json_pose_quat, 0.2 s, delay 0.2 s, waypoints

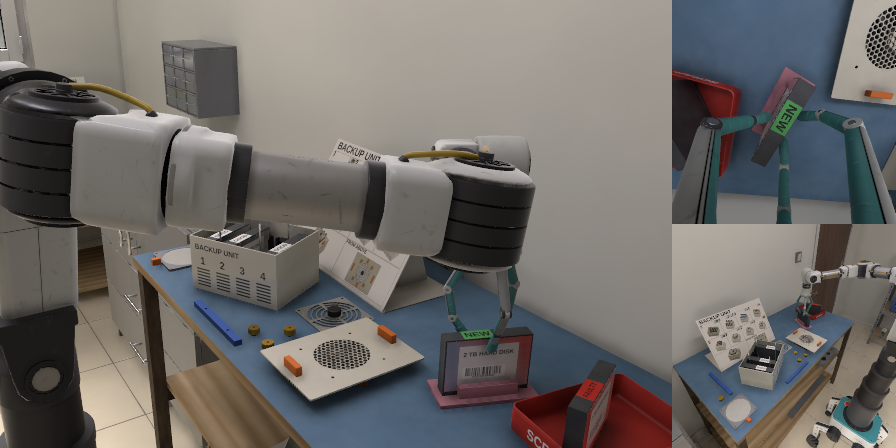R 637 -195 921, 0 0 -100, 43 90 0, 45, tips 0 -28 200, 26 15 199, -25 15 199. Base. Camera -107 -834 1463, 54 77 -35, 82 -57 1
{"arm": {"position": [0.637, -0.195, 0.921], "rotation": [0.000, -0.221, -0.975, 0.000], "gripper": 0.045, "thumb": [0.000, -0.028, 0.200], "index": [0.026, 0.015, 0.199], "middle": [-0.025, 0.015, 0.199]}, "base": [0.000, 0.000, 0.000]}

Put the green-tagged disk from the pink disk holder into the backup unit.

{"arm": {"rotation": [0.001, -0.215, -0.977, 0.000], "gripper": 0.030, "thumb": [0.000, -0.023, 0.199], "index": [0.018, 0.010, 0.199], "middle": [-0.017, 0.010, 0.199]}}
